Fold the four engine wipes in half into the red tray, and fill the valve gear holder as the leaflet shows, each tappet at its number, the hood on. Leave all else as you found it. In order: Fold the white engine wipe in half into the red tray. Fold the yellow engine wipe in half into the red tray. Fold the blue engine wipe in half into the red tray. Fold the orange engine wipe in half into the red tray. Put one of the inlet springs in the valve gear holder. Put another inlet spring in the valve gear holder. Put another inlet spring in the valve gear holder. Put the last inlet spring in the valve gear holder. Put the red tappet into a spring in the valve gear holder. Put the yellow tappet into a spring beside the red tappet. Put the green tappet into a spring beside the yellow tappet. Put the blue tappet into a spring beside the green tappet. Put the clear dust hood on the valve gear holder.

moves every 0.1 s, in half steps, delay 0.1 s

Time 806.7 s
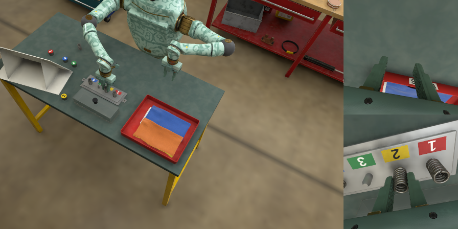C559 R429847495492599485589500454023e403786569 L522827510492598485589500454044e599773525

R500504500
R500504500
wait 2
R500502500
R500500500500500500512
hold
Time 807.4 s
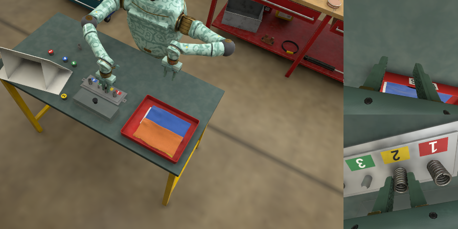C559 R429848495492598484589500454023e403786569 L522828510492598485589500454044e599773525

hold
R501498502
hold
R501494502
R500488500
R498480501
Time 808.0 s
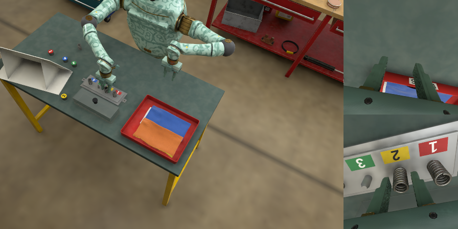C559 R429848495492598484589500454035e403786569 L522827510492598485589500454044e599773525

R501474502
R501470502
R500468500
R500478500
hold
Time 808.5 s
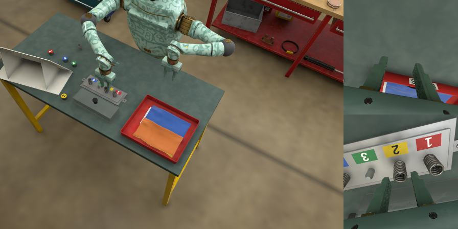C559 R429841495492598484589500454035e403782569 L522827510492598485589500454044e599773525

hold
hold
R499488503
R499476503
R499474503
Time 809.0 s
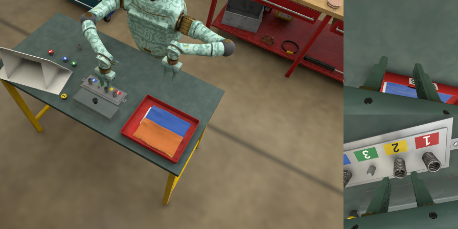C559 R429838495492598484589500454035e403781569 L522828510492598485589500454044e599773525

R496478506
R488480517
R478482533500500500503
R468484549
R459484562
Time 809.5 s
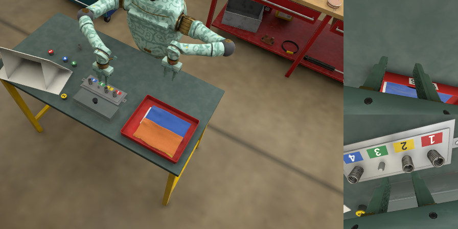C559 R426833500492598484589500454038e398778572 L522828510492598485589500454044e599773525

R451488573
R448490579
R448492579
R450494578
R452496575502500499503
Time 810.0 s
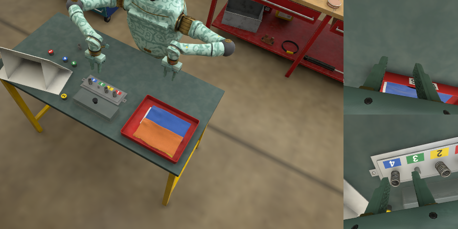C559 R412830520492598483589500454038e381774589 L522828510492598485589500454044e599773525

R457498570
R461500566
R462500563
R462500563
R463502565
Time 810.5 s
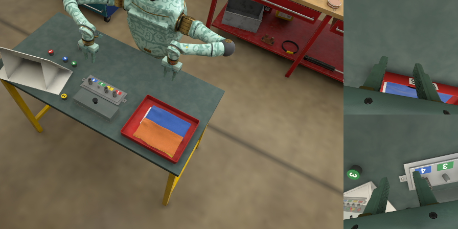C559 R400830538492598484589499454041e369775608 L522828510492598485589500454044e599773525

R463502565
R465502564
R465502564
R466502566
R466502566
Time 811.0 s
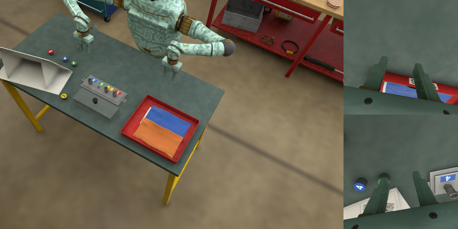C559 R390831556492598484589499454041e364778628 L522827510492598485589500454044e599773525

R466504566
R468506565
R468508567
R468508565
R470510562
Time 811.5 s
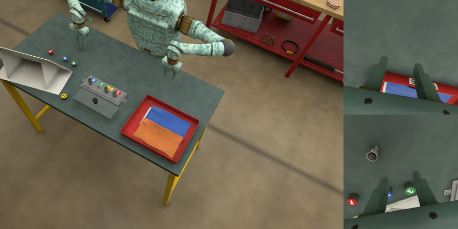C559 R381832574492598484589499454041e364783650 L522827510492598485589500454044e599773525

R475510553
R479508544
R486506534
R491504522
R495502512
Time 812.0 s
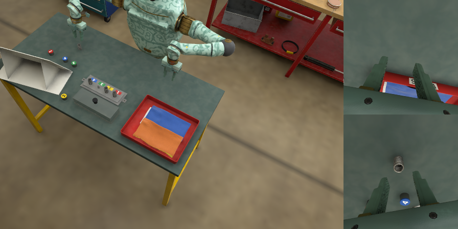C559 R375835586492598484589500454041e368788666 L522827510492598485589500454044e599773525

hold
hold
hold
R501508497
R500520496
R497528495
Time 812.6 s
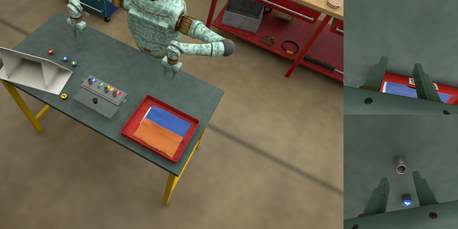C559 R375836587492598484589500454041e368789667 L522827510492598485589500454044e599773525

R497532495
R499534494
R499536494
R497536495
R497534495
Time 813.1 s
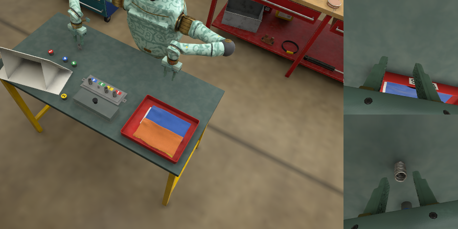C559 R374845585492599485589500454041e368789665 L522827510492598485589500454044e599773525

R498530496
R499524498
R500512500
hold
hold
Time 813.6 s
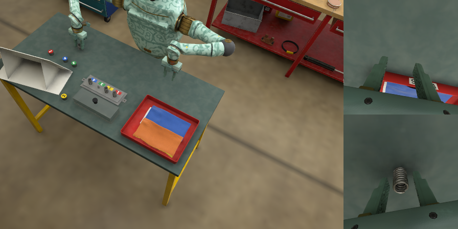C559 R373852584492598484589500454041e367790664 L522827510492598485589500454044e599773525

hold
R500498500500500500496
hold
R500500500500500500496
hold
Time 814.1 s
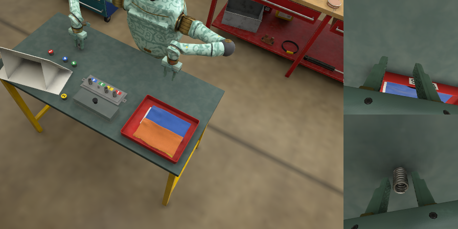C559 R373852584492598484589500454033e367790664 L522827510492598485589500454044e599773525

R501500502500500500496
hold
R500498500500500500496
hold
R500498500500500500496
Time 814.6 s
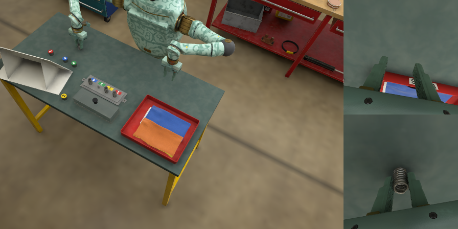C559 R373852584492598484589500454025e367790664 L522827510492598485589500454044e599773525

hold
R501500502500500500496
hold
R501500502500500500496
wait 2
R500488500
R500476500
R502464499
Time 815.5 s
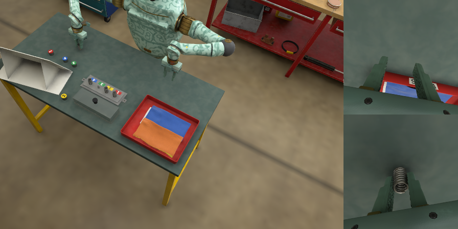C559 R373851584492598484589500454023e367790664 L522828510492598485589500454044e599773525

R502454499
R504450496
R512452492
R524454477
R539456461e483476448
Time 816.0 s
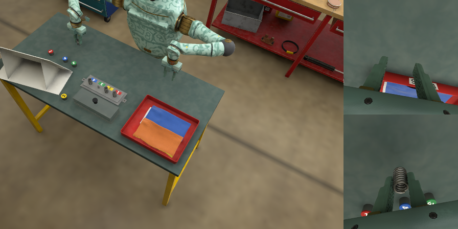C559 R375840583492598484589500454023e367788663 L522827510492598485589500454044e599773525

R550464448e482468431
R554474442e486468422
R549486442e491472422
R543492443
R539496443
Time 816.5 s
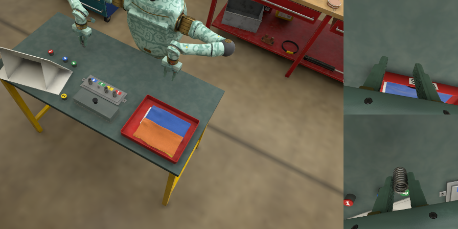C559 R387832569492599485589500454023e363781644 L522828510492598485589500454044e599773525

R535500440
R533500437
R530500434
R527500433
R525500429
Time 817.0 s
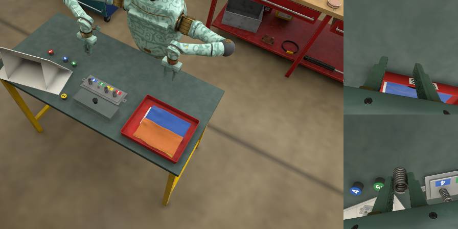C559 R397831552492599485589500454023e365776623 L522827510492598485589500454044e599773525

R524500428
R524500428
R524500430498500501500
R524500430
R522500431
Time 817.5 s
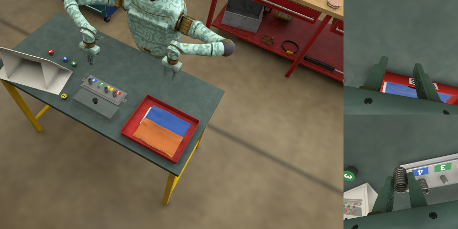C559 R404832533492599485589500454023e372774603 L522827510492598485589500454044e599773525

R522500431
R524500435
R523502437
R521506443
R522514449
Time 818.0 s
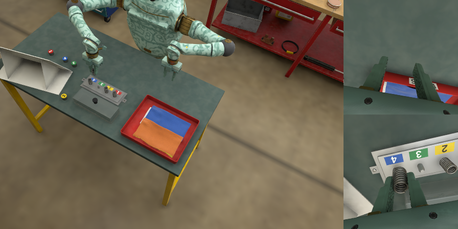C559 R411832514492599485589500454023e382775587 L522827510492598485589500454044e599773525

R518522460
R515528468
R511524477
R508516485
R504508494
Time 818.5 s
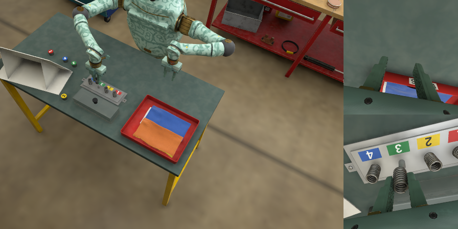C559 R416838503492599485589500454023e391780578 L522828510492598485589500454044e599773525

hold
hold
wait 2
R498506501
R498512501
R499514503
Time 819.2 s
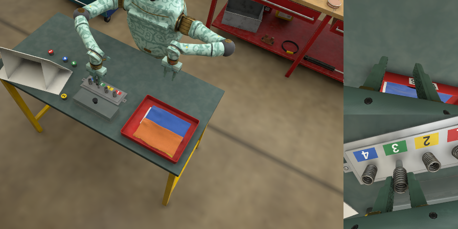C559 R416840502492598485589500454023e391781577 L522827510492598485589500454044e599773525

R501512502
R501512502
R501514502
R501516502
R500514500
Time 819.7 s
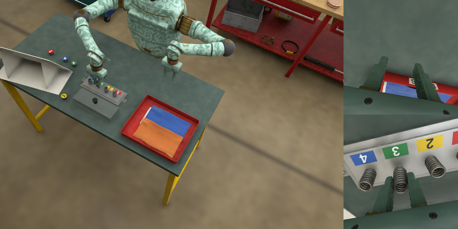C559 R416844502492598485589500454023e391784577 L522828510492598485589500454044e599773525

R500512500
R501512502
R499510503
R499508503
R500504500
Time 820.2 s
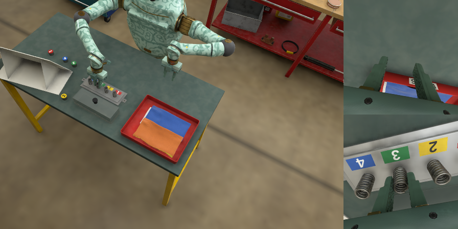C559 R416848502492598485589500454023e391786577 L522828510492598485589500454044e599773525

R500504500
hold
hold
hold
R500502500500500500512
hold
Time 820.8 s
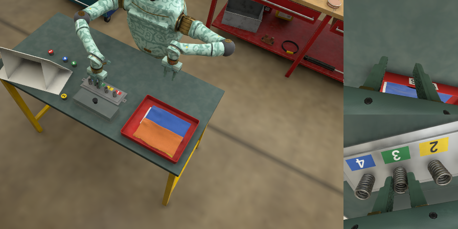C559 R416848502492598485589500454024e391786577 L522827510492598485589500454044e599773525

hold
hold
R501496502
R501492502
R501488502
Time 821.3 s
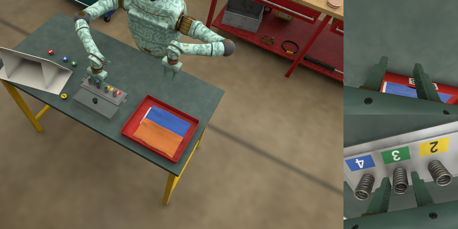C559 R416848502492599485589500454035e391786577 L522827510492598485589500454044e599773525

R501482502
R500476500
R500468500
R500468500
R501478502
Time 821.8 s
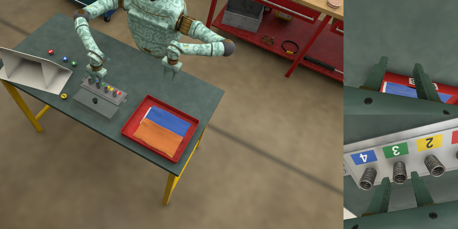C559 R416842502492598484589500454035e391783577 L522828510492598485589500454044e599773525

hold
hold
hold
R500488500
R500476500
R499474503
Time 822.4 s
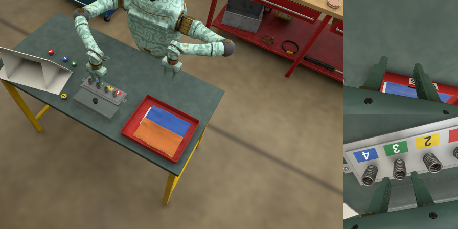C559 R416839502492599485589500454035e391781577 L522828510492598485589500454044e599773525

R497478508500500500503
R488482521
R478484537
R468486554
R459488567500500500503
